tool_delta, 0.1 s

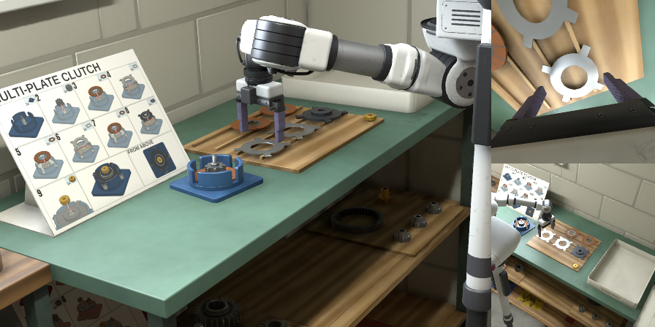R 4 591 1819, 0 100 0, 67 1 -74, 110. Base. Camera 649, -2 35 94, 100 6 0

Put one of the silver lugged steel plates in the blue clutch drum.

R499501510500500498500 B500500500
